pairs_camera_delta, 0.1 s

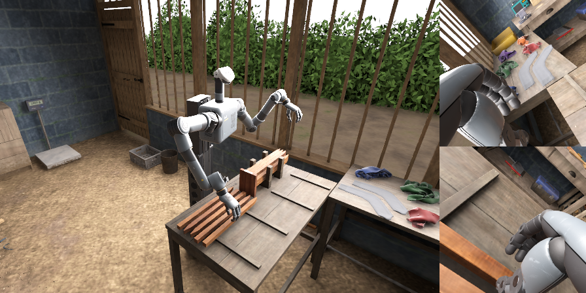R 69 376 1381, -1 90 44, 77 29 -57, 32, tips 17 23 124, 26 71 124, 6 71 125, -15 72 121. L 552 -194 1867, 15 93 32, -77 -9 63, 32, tips 17 -23 123, 26 -71 125, 6 -71 124, -15 -72 121. Base. Camera 1815, 0 -90 -44

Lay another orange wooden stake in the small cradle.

R: position x=+0 y=+4 z=+3 rotation rx=+0.1 ry=+0.0 rz=+0.1 grip=-1 thumb thumb_x=+0 thumb_y=+0 thumb_z=+0 index index_x=+0 index_y=+0 index_z=+0 ring ring_x=+0 ring_y=+0 ring_z=+0 | L: position x=+0 y=+0 z=+0 grip=+1 thumb thumb_x=+0 thumb_y=+0 thumb_z=+0 index index_x=+0 index_y=+0 index_z=+0 middle middle_x=+0 middle_y=+0 middle_z=+0 ring ring_x=+0 ring_y=+0 ring_z=+0 | base forward=+0 left=+0 turn_left=+0.0
